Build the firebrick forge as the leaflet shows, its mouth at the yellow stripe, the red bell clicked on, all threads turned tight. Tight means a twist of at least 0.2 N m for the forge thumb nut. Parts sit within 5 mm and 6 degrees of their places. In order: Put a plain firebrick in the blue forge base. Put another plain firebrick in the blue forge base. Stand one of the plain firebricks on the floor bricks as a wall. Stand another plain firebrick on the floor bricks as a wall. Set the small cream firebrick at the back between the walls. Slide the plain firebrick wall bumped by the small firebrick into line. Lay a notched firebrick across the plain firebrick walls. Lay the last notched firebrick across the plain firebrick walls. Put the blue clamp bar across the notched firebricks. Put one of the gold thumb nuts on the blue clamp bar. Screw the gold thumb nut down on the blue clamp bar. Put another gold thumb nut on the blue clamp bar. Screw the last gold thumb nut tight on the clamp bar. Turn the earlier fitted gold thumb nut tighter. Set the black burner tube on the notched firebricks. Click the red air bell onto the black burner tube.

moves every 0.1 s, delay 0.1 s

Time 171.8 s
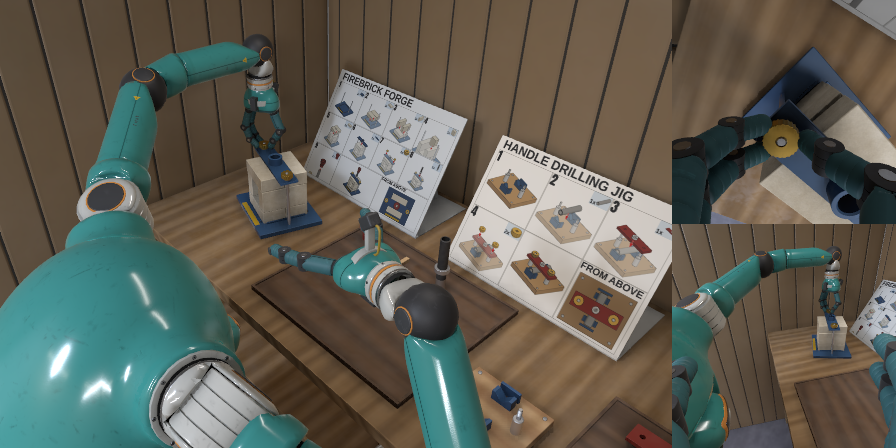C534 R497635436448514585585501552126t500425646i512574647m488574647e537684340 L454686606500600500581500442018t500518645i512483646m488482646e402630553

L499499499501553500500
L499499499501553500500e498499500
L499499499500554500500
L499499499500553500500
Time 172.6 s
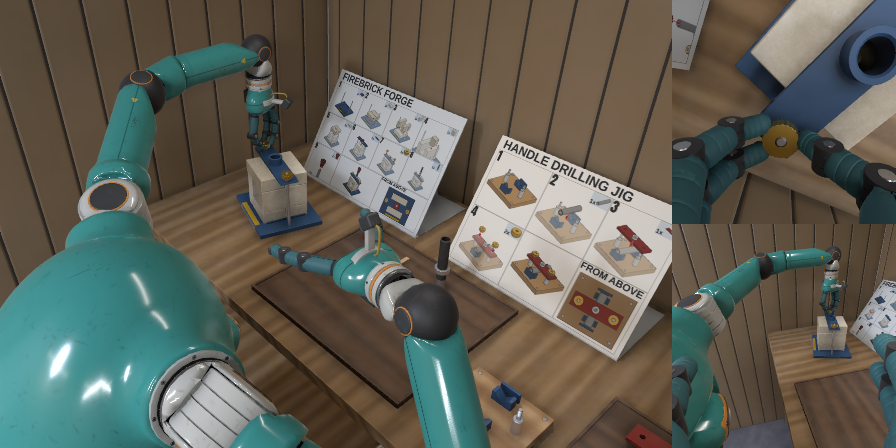C534 R497635436448514585585501552126t500425646i512574647m488574647e537684339 L453686606500600500451500413018t500518645i512483646m488482646e401631553

Lt500490496i500509497m500508498
hold
Lt500492497i500507498m500506498
Lt500497499i500502499m500502499
Lt500501500i500499500m500499500
L500499500500501500500t500502500i500498500m500498500
Lt500503500i500497500m500497500
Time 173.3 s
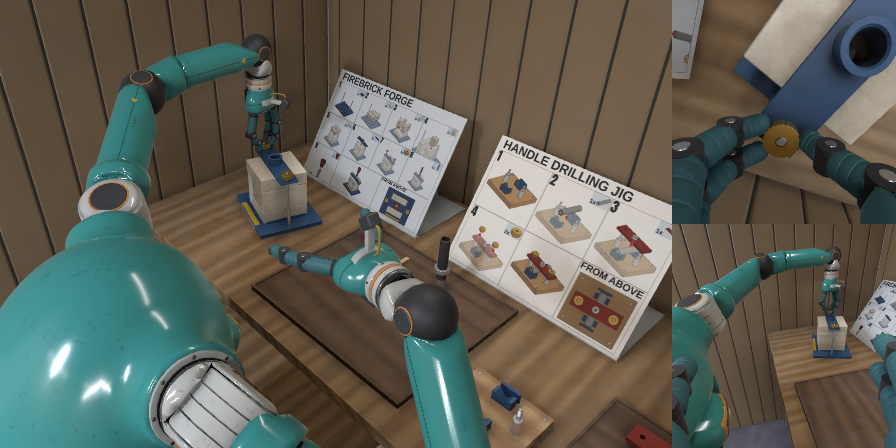C534 R497635436448514585585501552126t500425646i512574647m488574647e537684339 L453686606500600500450500414022t500520645i512481647m488480646e401631553

Lt500504500i500496500m500496500
Lt500504500i500495500m500496500
hold
Lt500502500
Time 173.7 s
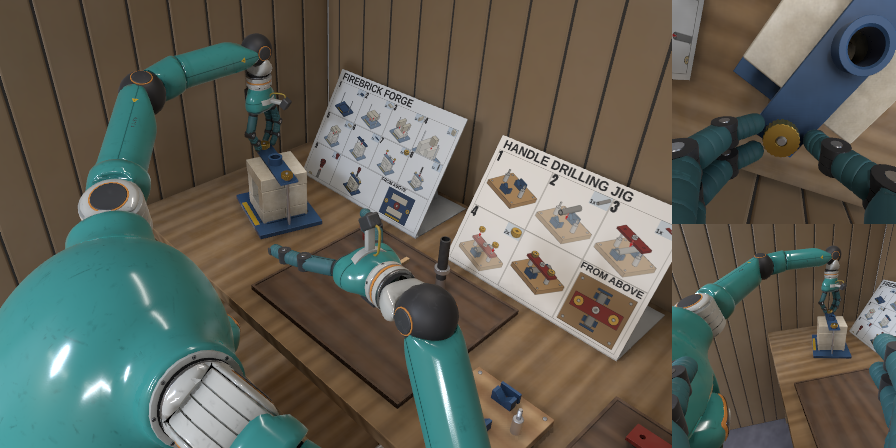C534 R497635436448514585585501552126t500425646i512574647m488574647e537684339 L453686606500600500449500414030t500524645i512476647m488476646e401631553

hold
Lt500501500
hold
L500500500500496500500
L500500499500478500500e500496499
L500500499500459500500
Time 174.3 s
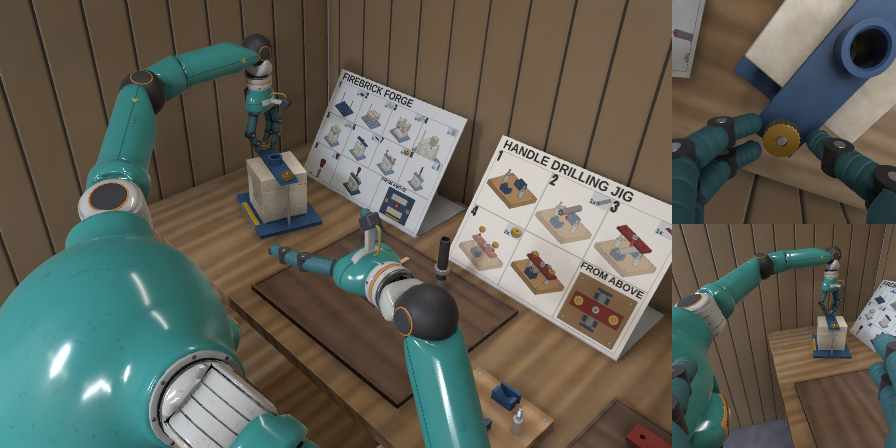C534 R497635436448514585585501552126t500425646i512574647m488574647e537684340 L453686606500600500462500408033t500525645i512475647m488476647e401630553

L501500500500451500500
L501501501500449500500
L501500501500448500500
L501500500499449500500
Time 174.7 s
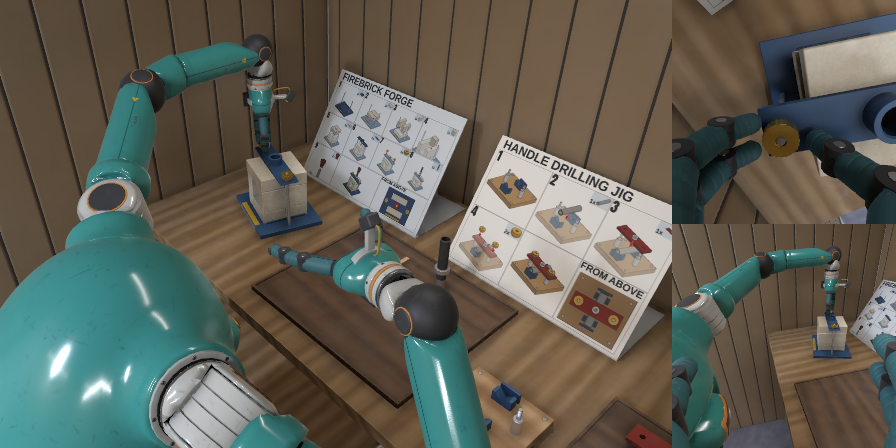C534 R497635436448514585585501552126t500425646i512574647m488574647e537684340 L453686606500600500535500406033t500525645i512475647m488476647e402630553

L500500500499449499500e501495499
L500500500500448500500
L500499500500448500500
L501500500499449500500
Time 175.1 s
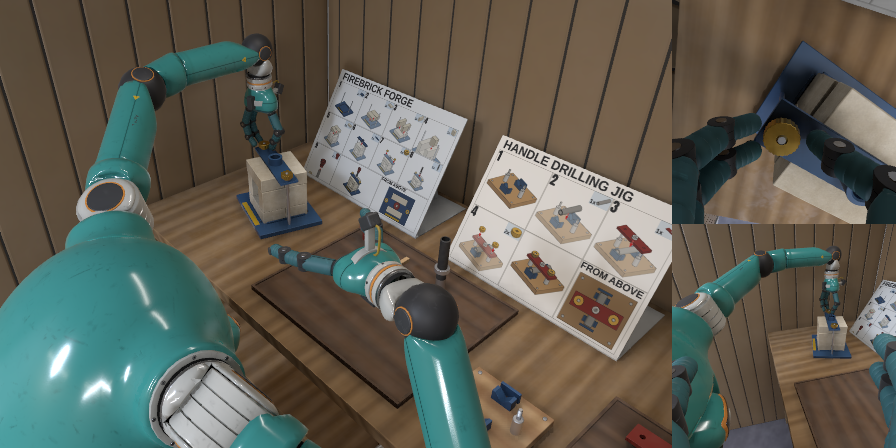C534 R497635436448514585585501552126t500425646i512574647m488574647e537684340 L454686606500600500591500458033t500525645i512475647m488476647e402629552

L500500501499449500500
L500500501500449500500
L500500501500448500500
L500500501499449500500
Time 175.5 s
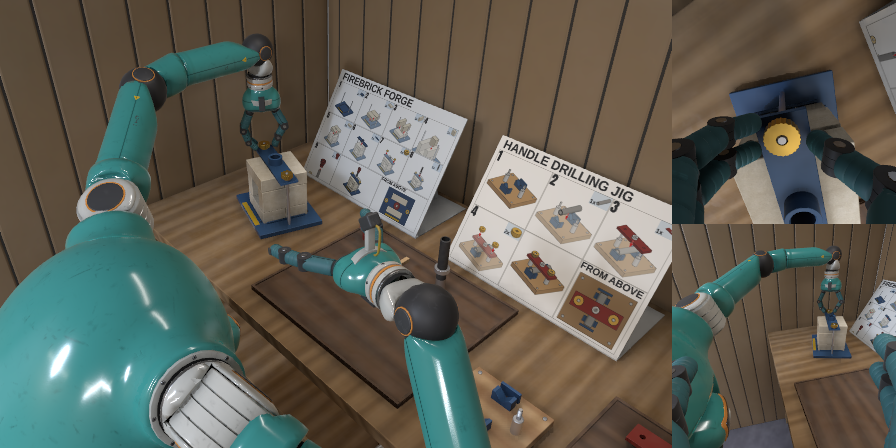C534 R497635436448514585585501552126t500425646i512574647m488574647e537684340 L454686606500600500595500533033t500525645i512475647m488476647e402629552

L500500501499448500500e502496498
L499500500500449500500
L499500500500449500500
L499500500499449500500
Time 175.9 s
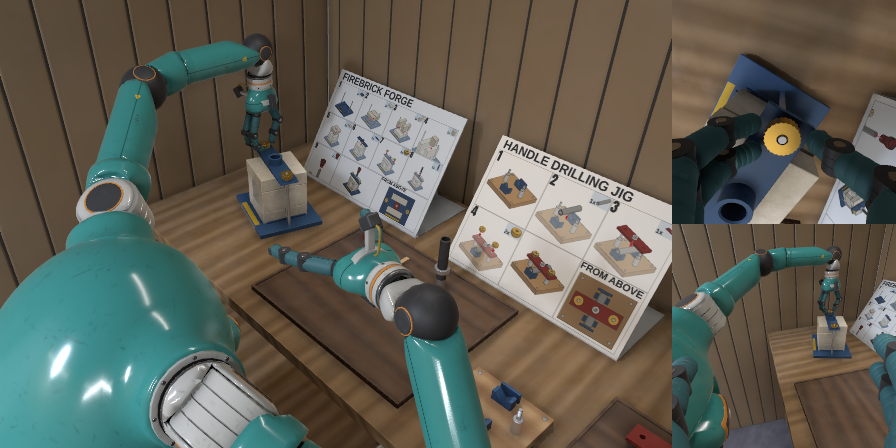C534 R497635436448514585585501552126t500425646i512574647m488574647e537684340 L453686607500600500546500589033t500525645i512475647m488476647e402628552

L499500501499448500500
L499500500499448500500
L499500500499449500500e501496499
L500500500499449500500
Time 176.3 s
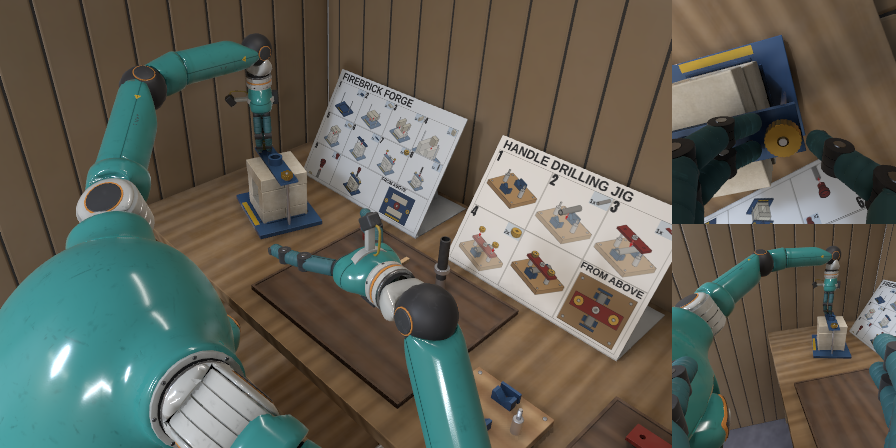C534 R497635436448514585585501552126t500425646i512574647m488574647e537684340 L453686607500600500470500595033t500525645i512475647m488476647e402627552

L500500500500448500500
L499501499500448500500
L499500499499448500500
L500500500499449500500t500496500i500505500m500504500
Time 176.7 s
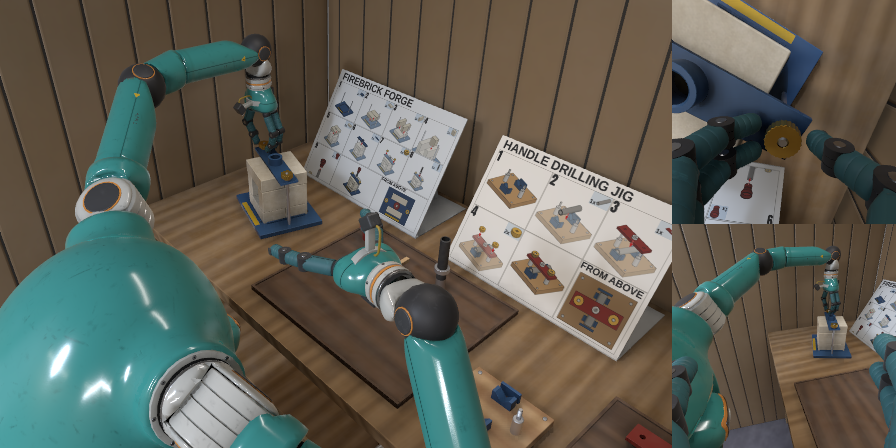C534 R497635436448514585585501552126t500425646i512574647m488574647e536684340 L453686606500600500412500547033t500525645i512475647m488476647e402627552

L500500500499449500500t500492500i500508500m500507500e502495498
L500500499500452500500t500492498i500506499m500506499
L500499499500469500500t500498500i500503500m500502500
Lt500499500i500503500
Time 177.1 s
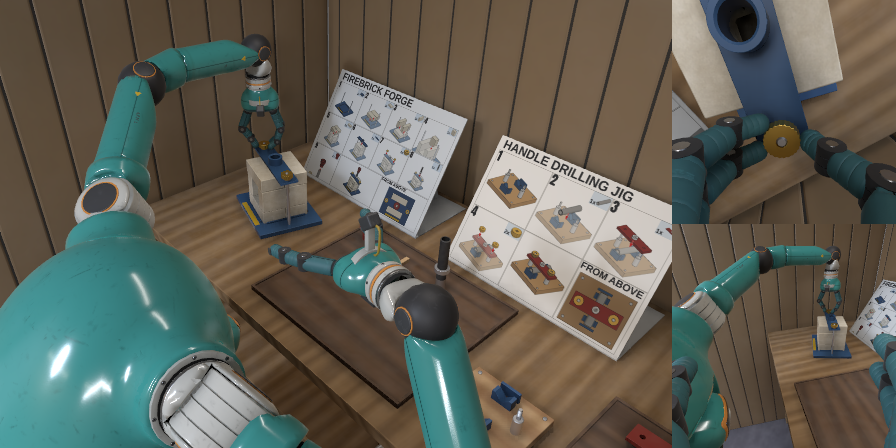C534 R497635436448514585585501552126t500425646i512574647m488574647e537684340 L453686606500600500401500485022t500520645i512481646m488480646e402625551

Lt500488496i500509497m500510497
L500500500500504500500t500477490i500517493m500518493
L500500500500522500500t500479491
L500500501500542500500t500480491i500515494
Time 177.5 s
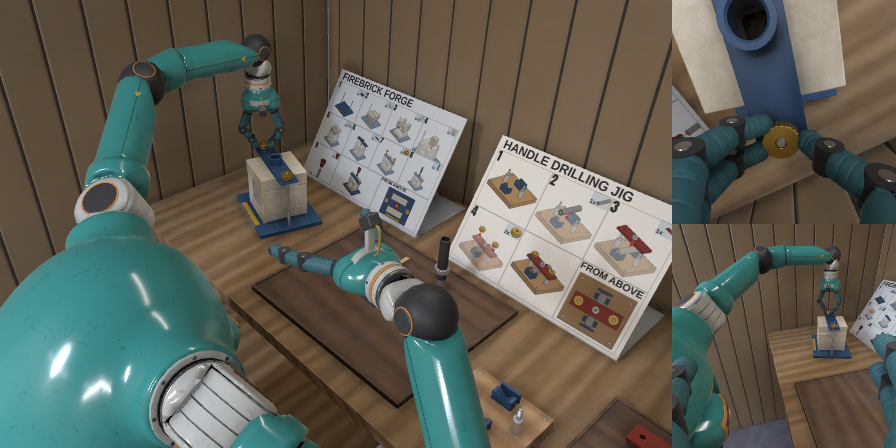C534 R497635436448514585585501552126t500425646i512574647m488574647e537684340 L453686606500600500400500498017t500518645i512484646m488482646e402626551

L501499501501551500500m500516494
L501499501501553500500t500479490i500516494m500517494
L501499501501553500500t500476488i500518493m500519492
L502499501501553500500t500473486i500520492m500522491e502500500
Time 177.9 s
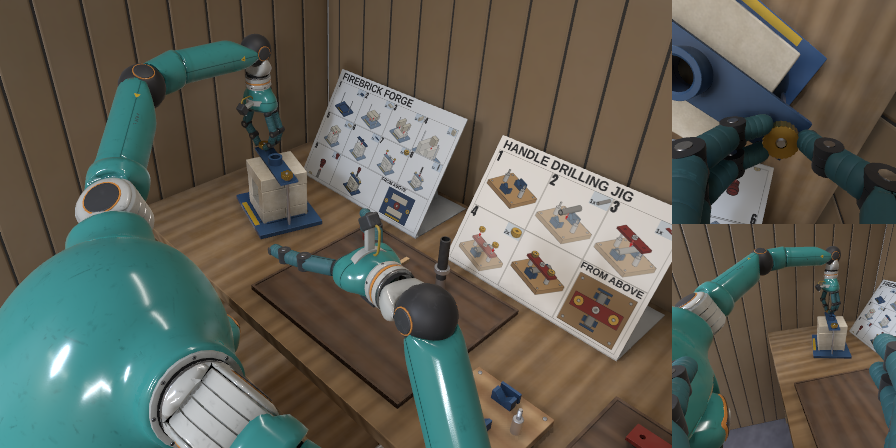C534 R497635436448514585585501552126t500425646i512574647m488574647e537684340 L453686607500600500427500569017t500518645i512484646m488482646e402627552

L502499500500553500500t500472485i500521491
L502499500500553500500
L502499500501553500500
L502499499501554500500
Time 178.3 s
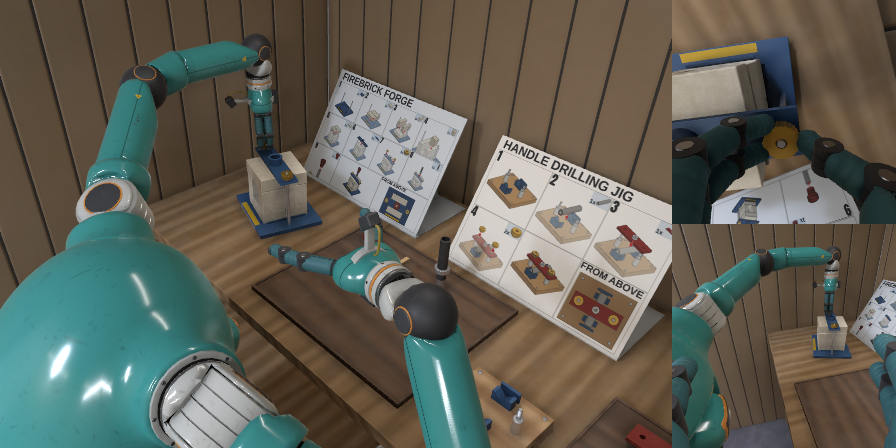C534 R497635436448514585585501552126t500425646i512574647m488574647e537684340 L453687607500600500498500600016t500517644i512485646m488482646e403628552

L502499499500553500500e500500499
L502499498500553500500
L502499498501553499500
L502499498501553499500
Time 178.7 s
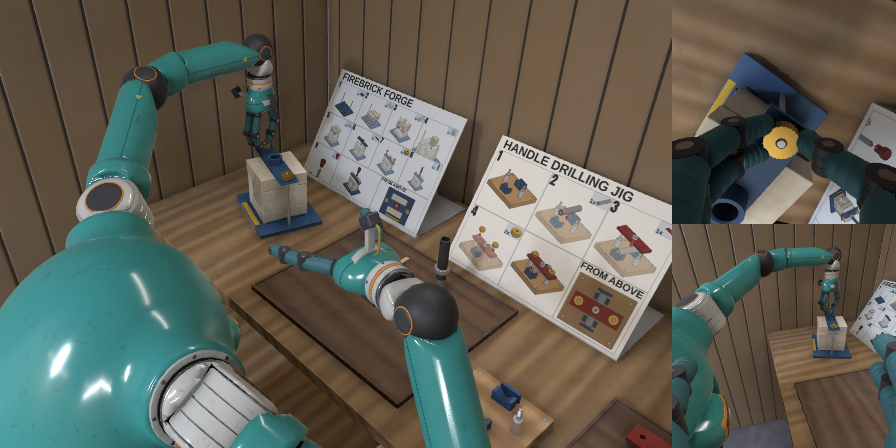C534 R497635436448514585585501552126t500425646i512574647m488574647e537684340 L453687607500600500570500572016t500517644i512485646m488483646e402629552

L501499498500553500500
L501499497500554500500e500498499
L501499497501554500500
L500499497501554500500
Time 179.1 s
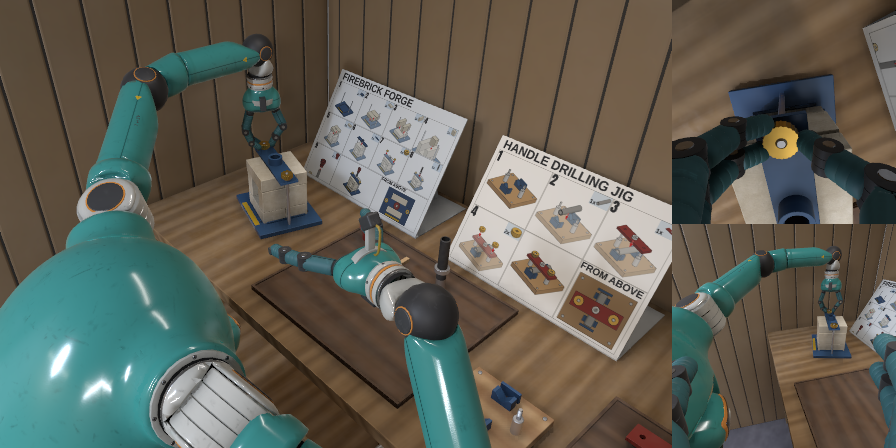C534 R497635436448514585585501552126t500425646i512574647m488574647e537684340 L454687607500600500600500500016t500517644i512484646m488482646e403629552

L500499497500553500500
L499499497500553500500
L499499498500553500500
L499499498500553500500
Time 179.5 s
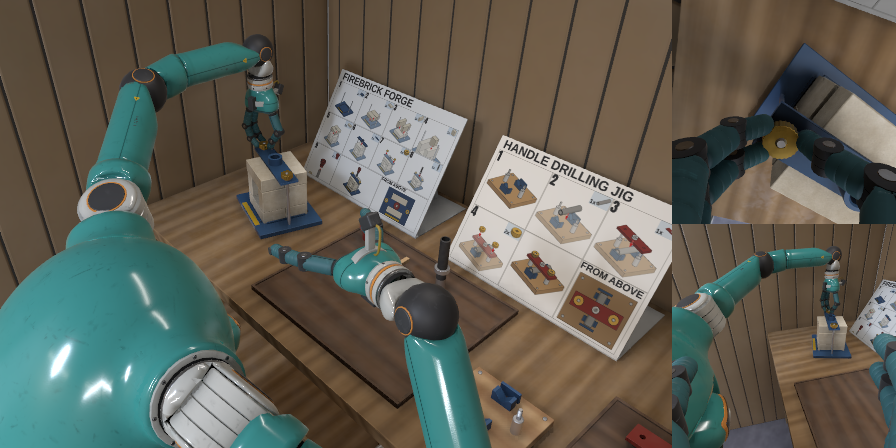C534 R497635436448514585585501552126t500425646i512574647m488574647e537684340 L454687606500600500570500429017t500517644i512484646m488482646e402630553

L498499498500554500500e499499500
L498499499500550500500
L499499499500531500500
L500499499500512500500
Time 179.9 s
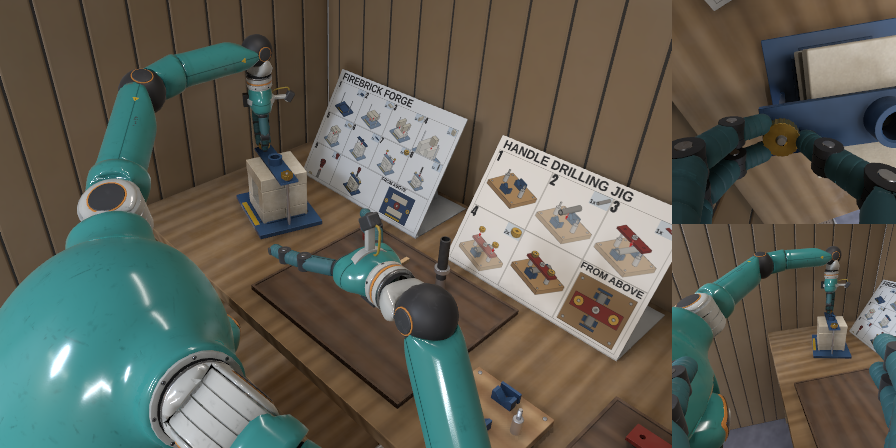C534 R497635436448514585585501552126t500425646i512574647m488574647e537684340 L453686606500600500512500401016t500517644i512483646m488484646e401630553

L500499500500503500500
hold
hold
Lt500473486i500524490
hold
L501499499
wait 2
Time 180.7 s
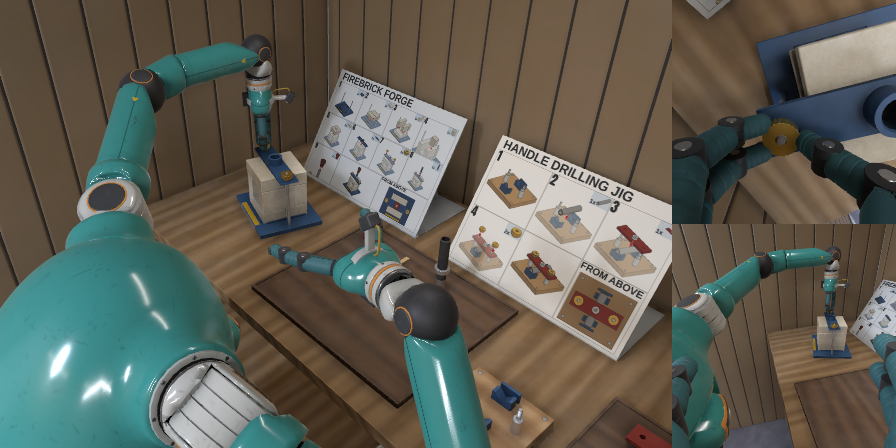C534 R497635436448514585585501552126t500425646i512574647m488574647e537684340 L453686606500600500511500401016t500517644i512482646m488484646e401630553

L501498500500510500500
L500498500500518500500
L500499499500514499500
hold
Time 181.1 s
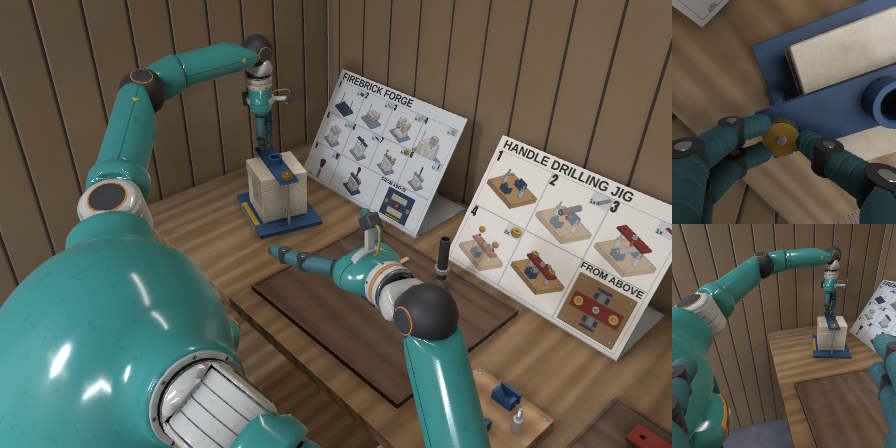C534 R497635436448514585585501552126t500425646i512574647m488574647e537684340 L453686606500600500495500400017t500517644i512482647m488484646e401630553

hold
Lt500479490i500519492m500515494
Lt500493497i500507498m500505498
L501498499t500501500i500499500m500499500
Lt500502500i500498500m500498500
Lt500503500i500497500m500497500
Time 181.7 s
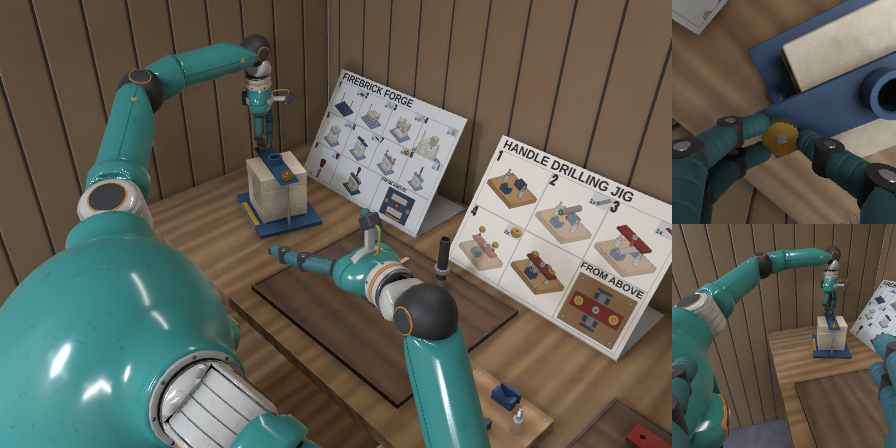C534 R497635436448514585585501552126t500425646i512574647m488574647e537684340 L453686606500600500494500400020t500519645i512480647m488482646e401630553

Lt500504500i500497500m500497500
L500500500t500506500i500495499m500494500
Lt500505501m500494500
Li500497500
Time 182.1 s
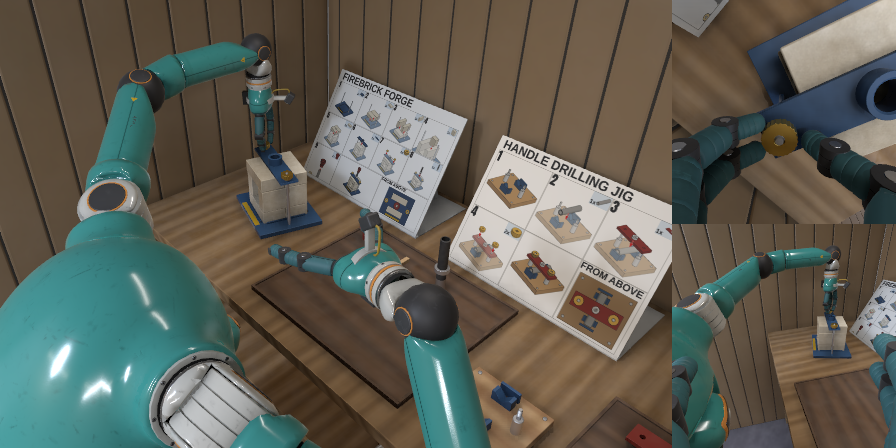C534 R497635436448514585585501552126t500425646i512574647m488574647e537684340 L453686606501600500493500400029t500524645i512476647m488477646e401630553

Lm500498500
Lt500501500
Lm500501500
L500499500
L500492500
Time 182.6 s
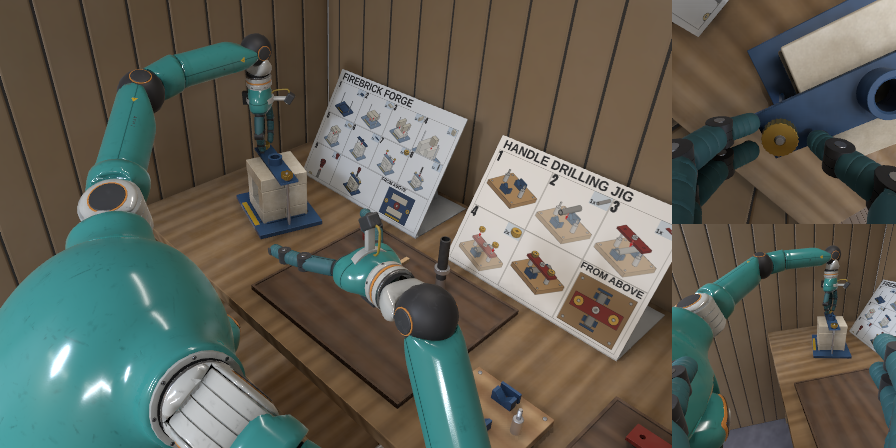C534 R497635436448514585585501552126t500425646i512574647m488574647e537684340 L453686606500600500493500400035t500526645i512474647m488474646e401630553

L500485499500497500500
L502484495500487501500
L504487491500475501500
L506492487500466500500
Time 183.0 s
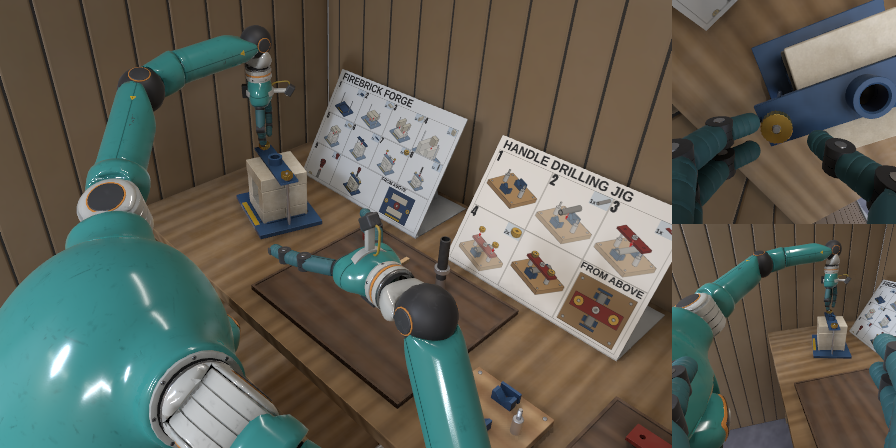C534 R497635436448514585585501552126t500425646i512574647m488574647e537684340 L454680604500600500513500401034t500526645i512474647m488475646e401628552

L506497486500462500500e495494498
L506499486499460500500
L506499486499459500500
L506500485499459500500
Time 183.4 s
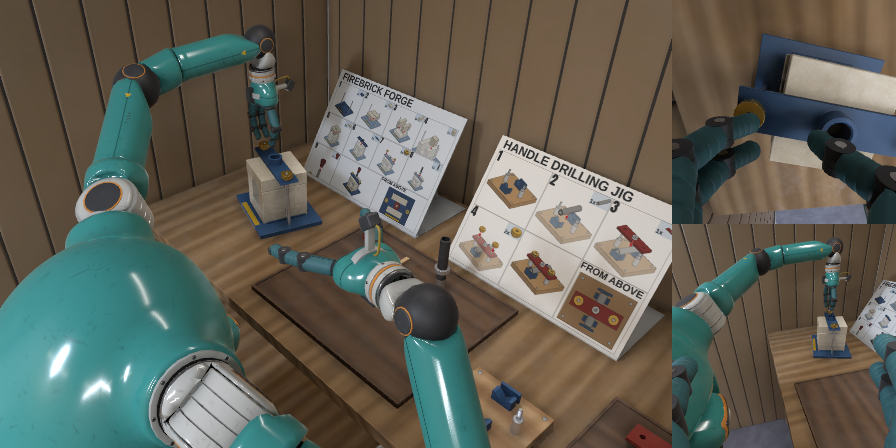C534 R497635436448514585585501552126t500425646i512574647m488574647e536684339 L457679598500600500566500425034t500526645i512474647m488475646e399627551

L507500485500459500500
L507500485500459500500
L506500485499459500500
L506500486499459500500e498496498
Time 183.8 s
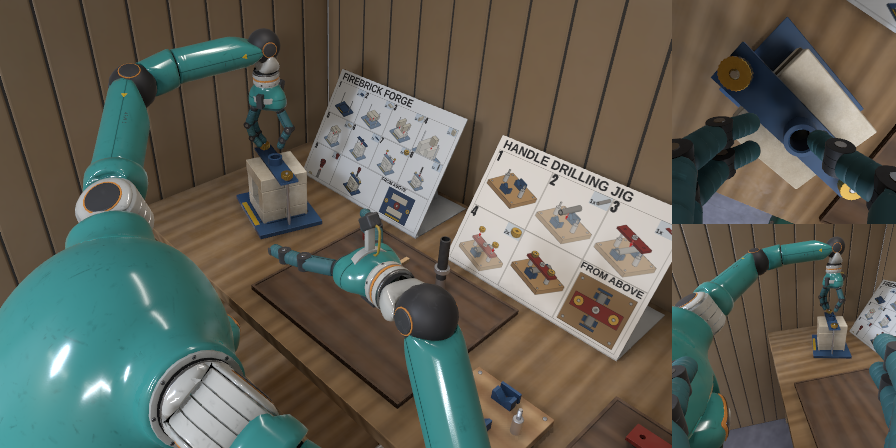C534 R497635436448514585585501552126t500425646i512574647m488574647e536684340 L460679591500600500597500476034t500526645i512474647m488475646e397627551

L506500486500459500500e498495498
L507500485500459500500
L506500485499460499500
L507500486499459499500
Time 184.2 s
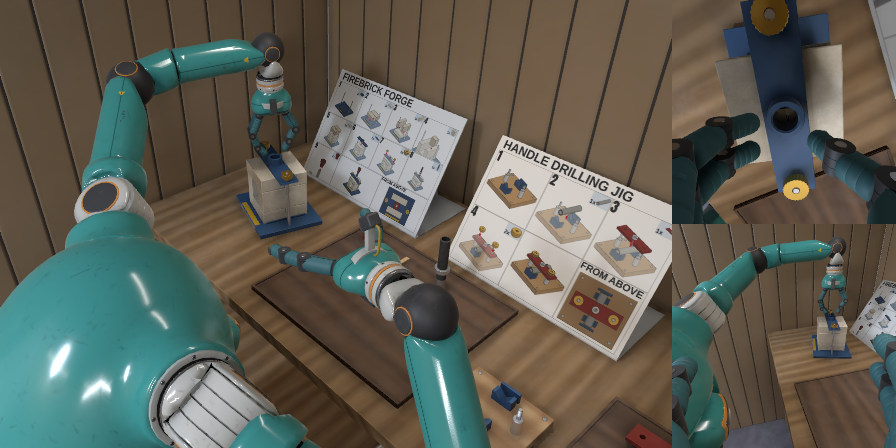C534 R497635436448514585585501552126t500425646i512574647m488574647e536684340 L463679585500600500593500536034t500526645i512474647m488475646e396625551

L507500486500459500500
L507500485500460501500
L506500485499459500500e501495498
L506500486499459500500
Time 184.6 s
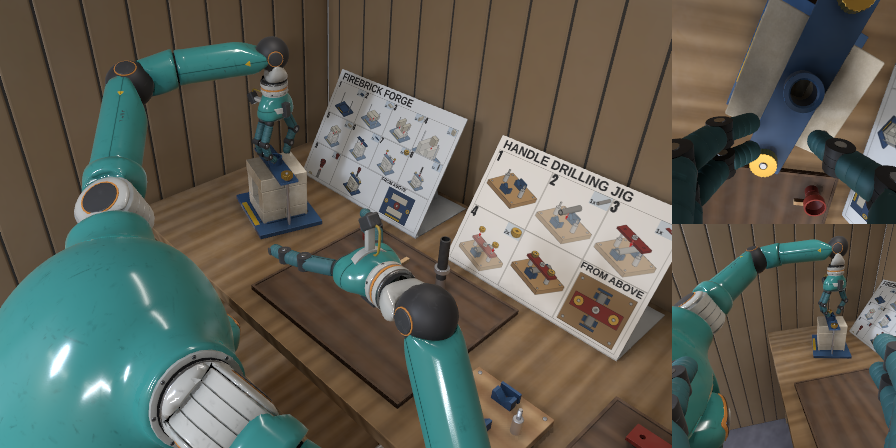C534 R497635436448514584585501552126t500425646i512574647m488574647e537684340 L466679578500600500555500583034t500526645i512474647m488475646e397624550

L506499486499460500500
L506500486499461500500
L506500486500463500500
L505501488500468500500
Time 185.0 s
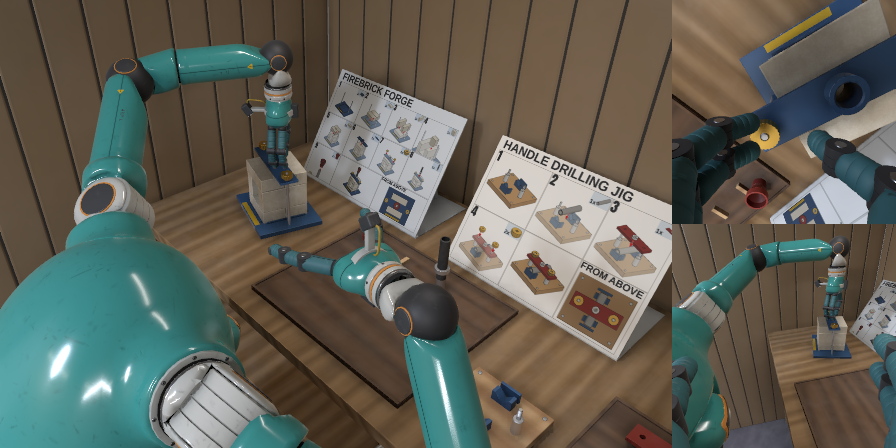C534 R497635436448514585585501552126t500425646i512574647m488574647e537684340 L468679572500600500501500600034t500526645i512474647m488475646e397623550

L504501491500474499500
L503503494499482500500
L502504497499489500500
L501504499500495500500
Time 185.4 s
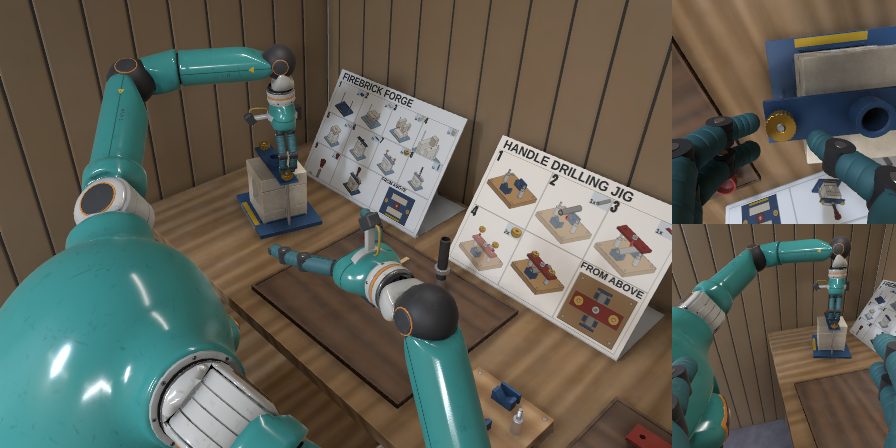C534 R497635436448514585585501552126t500425646i512574647m488574647e537684340 L470680569500600500472500596034t500526645i512474647m488475646e398623550

hold
hold
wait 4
L499501500
hold
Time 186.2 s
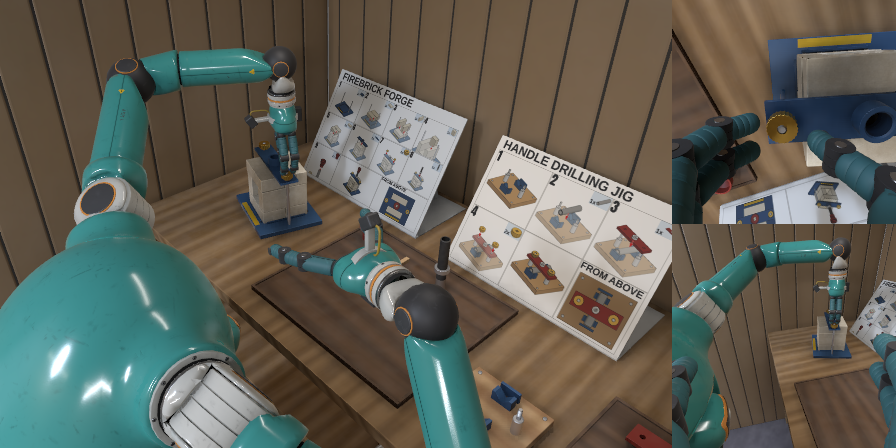C534 R497635436448514585585501552126t500425646i512574647m488574647e537684340 L470681569500600500471500596034t500526645i512474647m488475646e398623550

L500500500
hold
L501501500
L501506500
L502511500t500496500i500505499m500503500
L502513500t500489500i500512499m500511500
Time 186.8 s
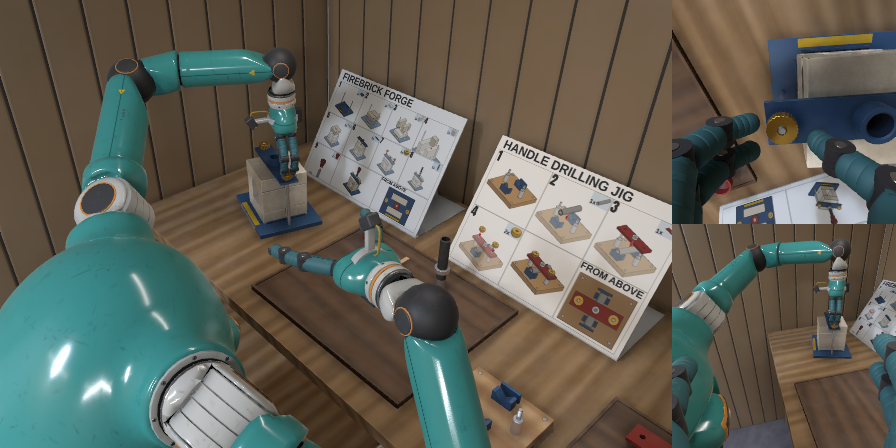C534 R497635436448514585585501552126t500425646i512574647m488574647e537684340 L470682569500600500471500596034t500526645i512474647m488475646e398624550

L501512500t500493498i500506498m500505499e501499500
L500507500t500498500i500502500m500501500
Lt500498499i500501500m500501500
Lt500486496i500510498m500510498
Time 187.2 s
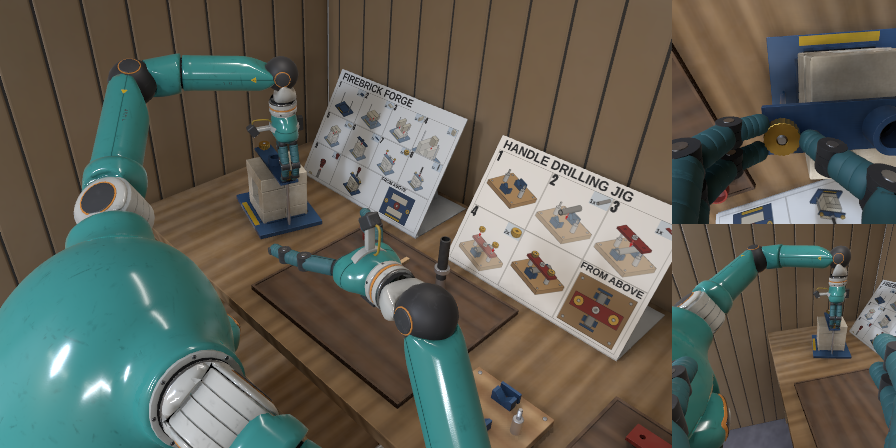C534 R497635436448514585585501552126t500425646i512574647m488574647e536684340 L470686569500600500471500596023t500521645i512481646m488480646e398624550

Lt500475489i500519493m500519493
Lt500470485i500522491m500523491
L500500499500503500500m500521491
L501500499500520500500i500521491m500521491
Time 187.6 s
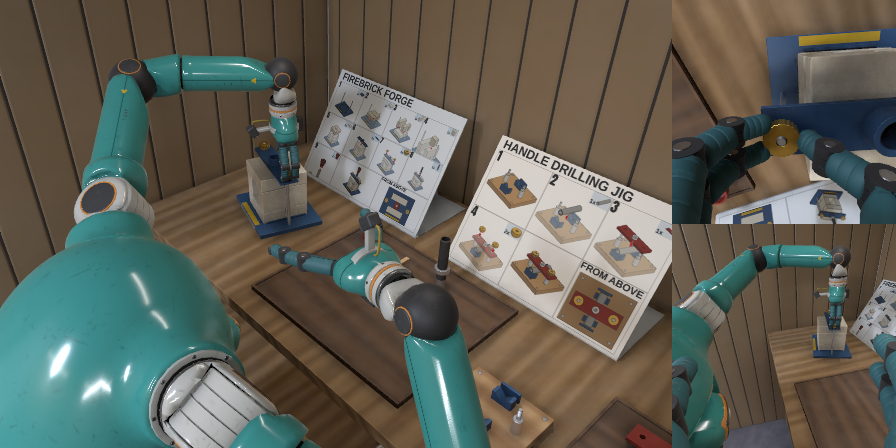C534 R497635436448514585585501552126t500425646i512574647m488574647e536684340 L470687569500600500471500596017t500518645i512483646m488483646e398624550

L501500499500539500500
L501500499500549500500
L500500499501551500500
L500500499501551500500e500500500
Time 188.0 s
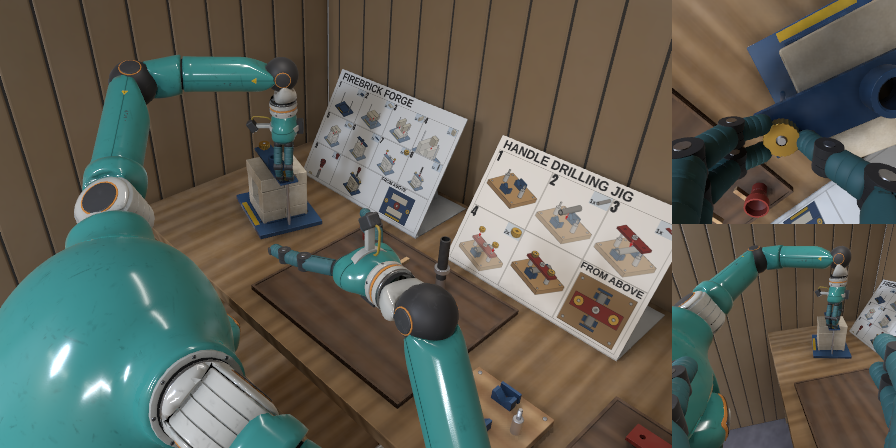C534 R497635436448514585585501552126t500425646i512574647m488574647e536684339 L470687569500600500527500596017t500518644i512483646m488484646e398625551

L500500499501550500500
L500500499501550500500
L500500499500550500500t500477489i500518493m500515494
L500499500500550501500t500480491i500515494m500513495e502500500
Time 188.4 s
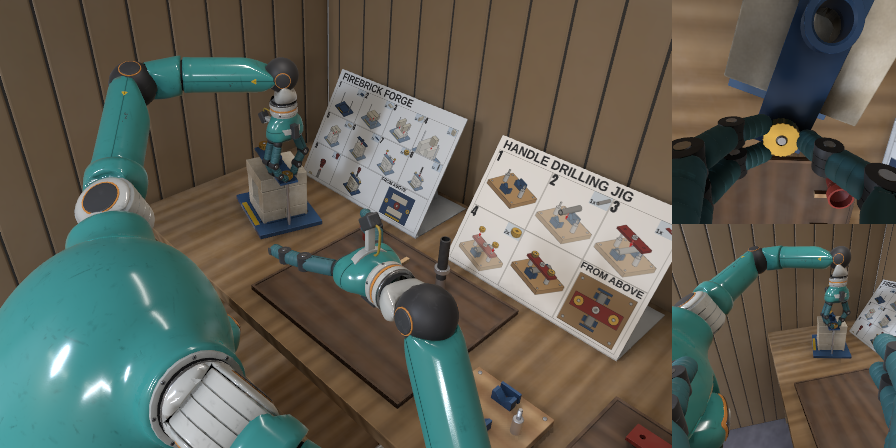C534 R497635436448514585585501552126t500425646i512574647m488574647e537684339 L471687569500600500586500552017t500518644i512483646m488484645e398626551

L500500500501550500500
L500500499501550500500
L500500500501550500500t500477490i500518493m500516494
L500500500500550500500t500474488i500521492m500518493e500500500
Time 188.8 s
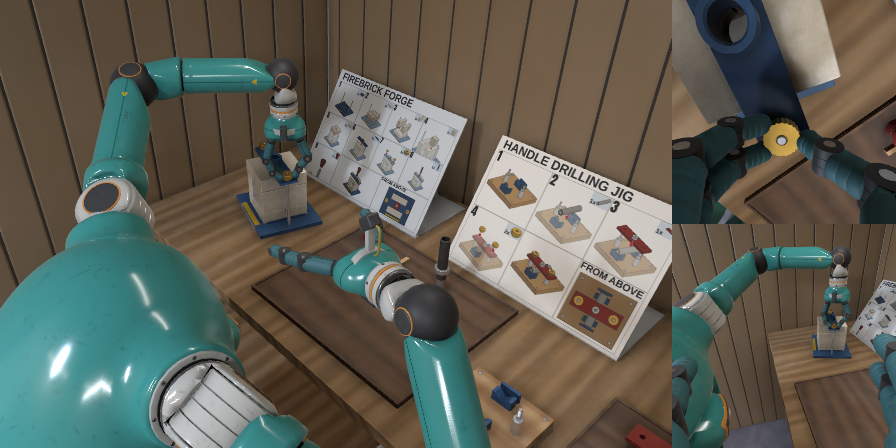C534 R497635436448514585585501552126t500425646i512574647m488574647e537684340 L471687569500600500598500480017t500518644i512482646m488484646e398626551

L500499500500550500500t500472485i500523490m500520491
L500500500501550500500
L500500500501547499500
L500500501500530500500t500473486
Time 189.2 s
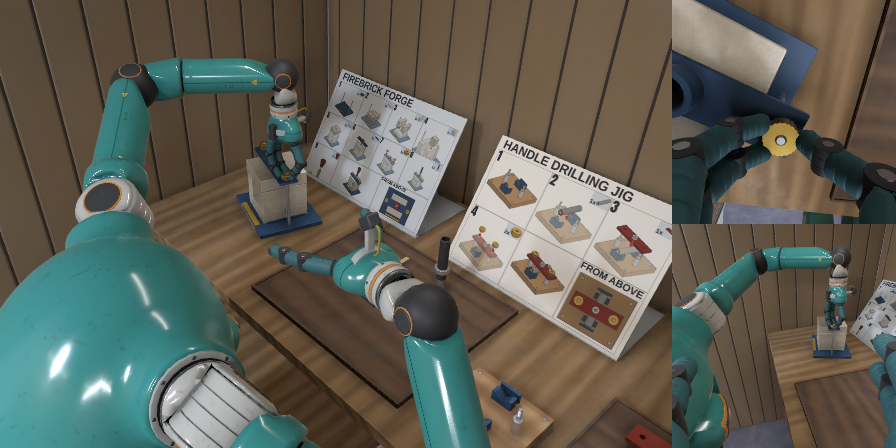C534 R497635436448514585585501552126t500425646i512574647m488574647e537684340 L470687568500600501559501419016t500517644i512482646m488484646e398627551

hold
hold
hold
L501500500500509499500e500497499
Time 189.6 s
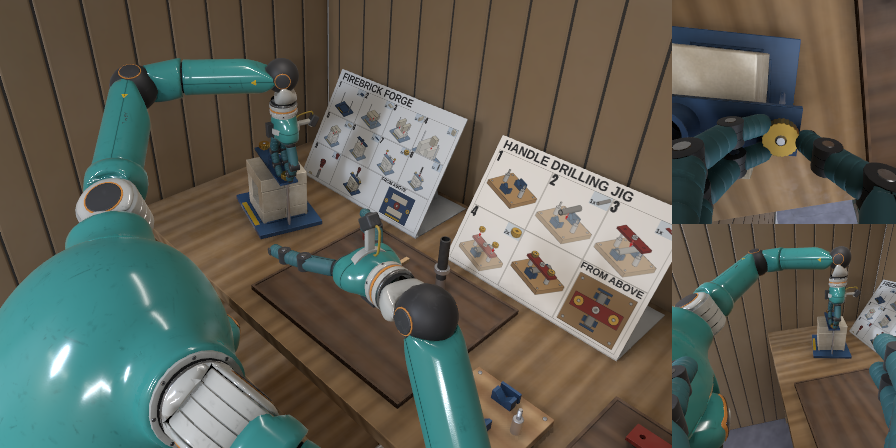C534 R497635436448514585585501552126t500425646i512574647m488574647e537684340 L470687568500600500544500410016t500517644i512482646m488484646e398627551

L500500500500516500500
L501499501500512500500
hold
hold
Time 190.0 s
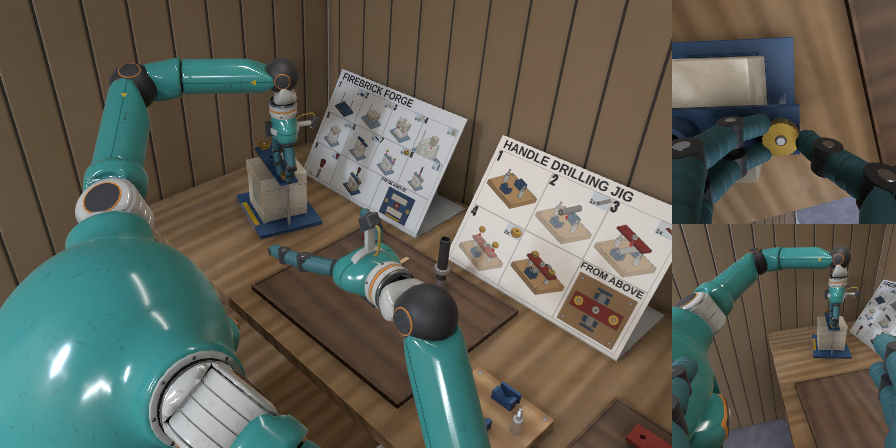C534 R497635436448514585585501552126t500425646i512574647m488574647e537684340 L470687568500600500530500405016t500517644i512482646m488484646e398626551

Lt500479490i500518493m500515494
Lt500493497i500506498m500505498
Lt500501500i500499500m500499500
L501499500t500502500i500498500m500498500
Lt500503500i500497500m500497500
Lt500503500i500496500m500496500
L500500500t500506500i500495500m500494500
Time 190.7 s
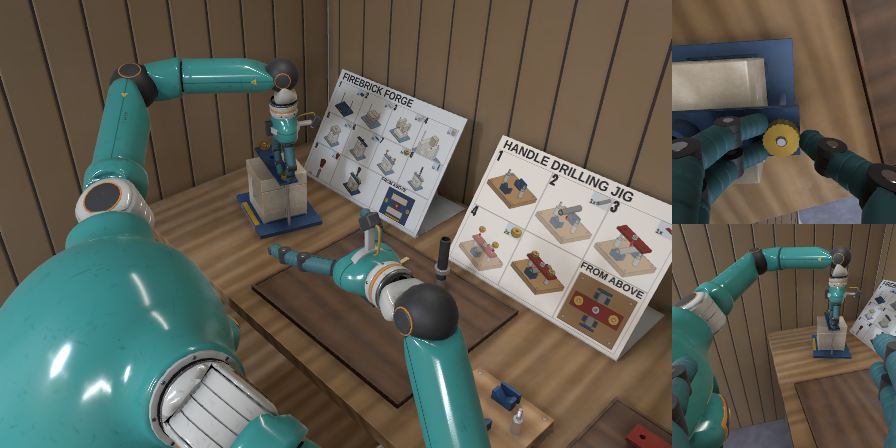C534 R497635436448514585585501552126t500425646i512574647m488574647e537684340 L470686569500600500530500405023t500521645i512480646m488480646e398626551

Lm500494500
hold
Lm500498500
hold
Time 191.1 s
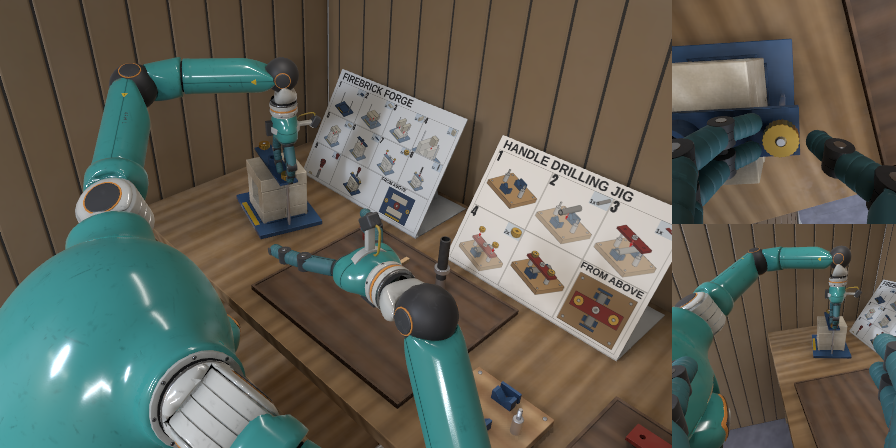C534 R497635436448514585585501552126t500425646i512574647m488574647e537684340 L471686569500600500530500405034t500526645i512475646m488474646e398626551

hold
L500499500
L500492500
L501485498500500499500t500501500m500499500
L509486491501501496500t500497500i500502500m500502500
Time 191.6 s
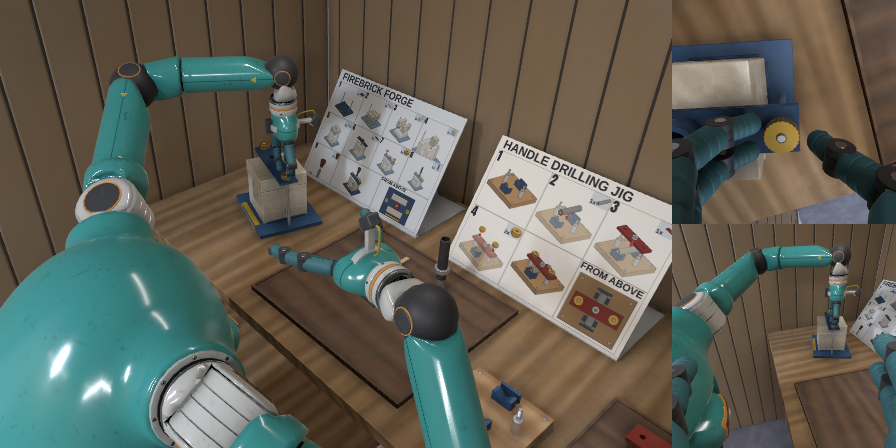C534 R497635436448514585585501552126t500425646i512574647m488574647e537684340 L471683568501600500530500405034t500526645i512475646m488474646e398626551

L518490484502503493500t500500501i500500501m500501500
L527498476503505489500t500496500i500503500m500503500
L534505470504506486500t500501500i500499500m500500501
L537508467504506484500t500501500
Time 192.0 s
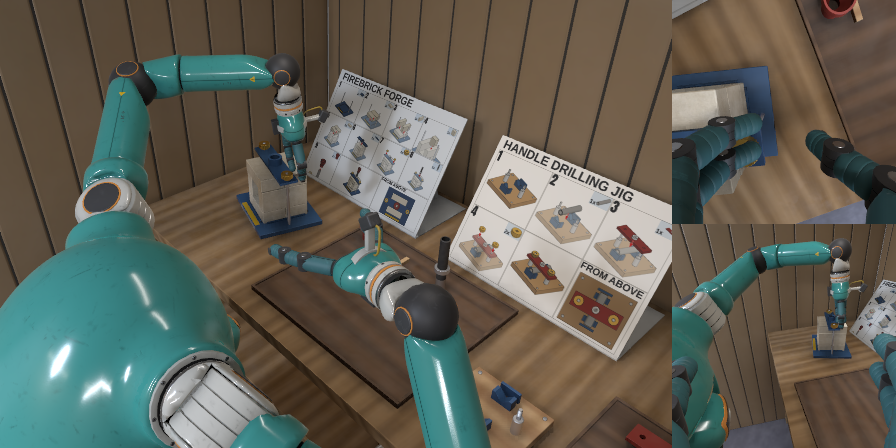C534 R497635436448514585585501552126t500425646i512574647m488574647e537684340 L482682559516599504524500403030t500524645i512477647m488476646e399625551

L538509466503506484500e506498500
L538509467502506484500e509498500
L537508467502506484500e511501501
L537509467502506483500e513502501
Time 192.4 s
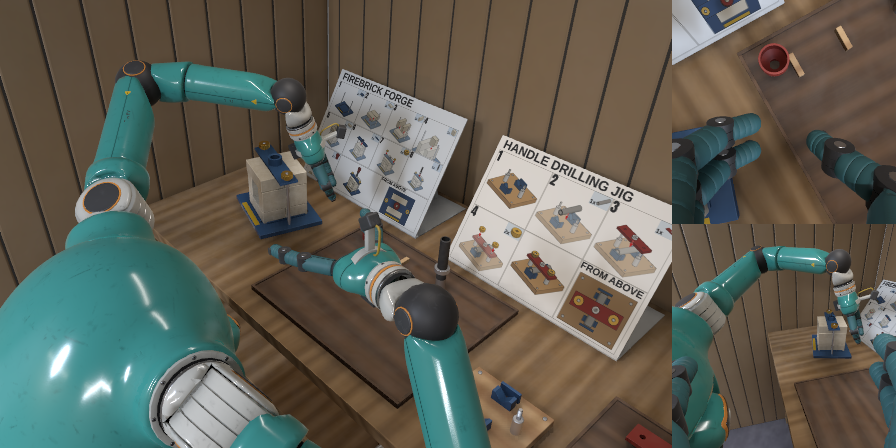C534 R497635436448514585585501552126t500425646i512574647m488574647e537684340 L499686544539592506515500401033t500526645i512475647m488475647e403625551

L538508468502506483500
L538509468502506483500
L537510468501506483500
L537509468501506484500
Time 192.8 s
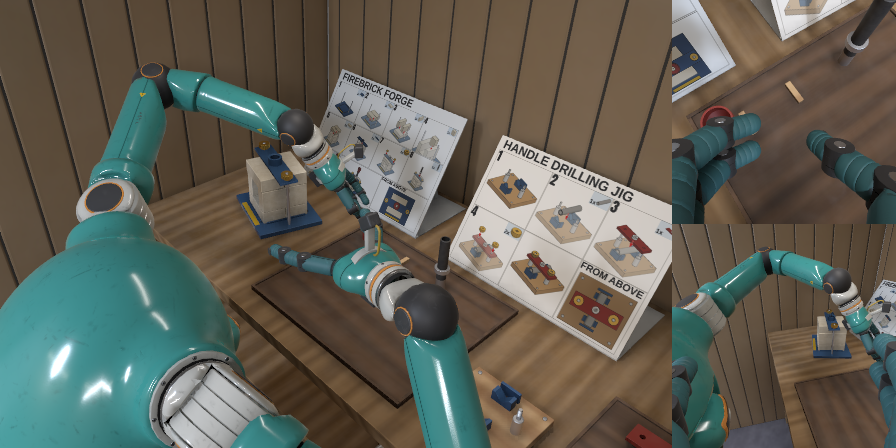C534 R497635436448514585585501552126t500425646i512574647m488574647e537684340 L516689530561580504506500400033t500526645i512475647m488475647e412627552

L538509468500505484500
L537509470500505484500e529514500
L535509473500505486500
L531509480500504489500
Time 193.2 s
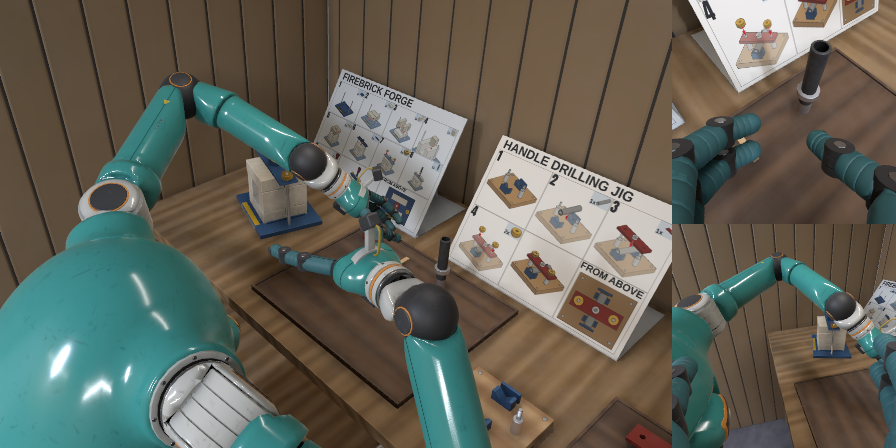C534 R497635436449514585586501552126t500425646i512574647m488574647e537683340 L532693517576565498498500400033t500526645i512475647m488475647e425633551

L526508487499502492500
L520506493
L514504497500501498500
L507502500
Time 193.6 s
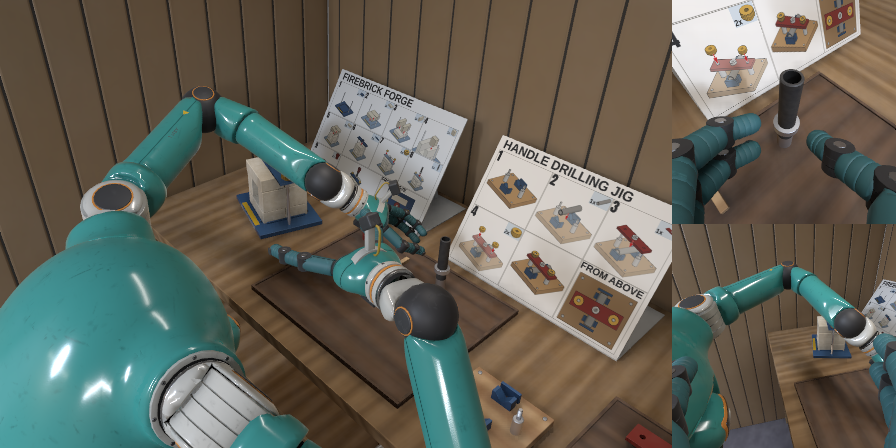C534 R497635436448514585585501552126t500425646i512574647m488574647e537684340 L542695513581559496495500400033t500526645i512475647m488475647e433639551

hold
hold
L500500500
L501501499
L506504498
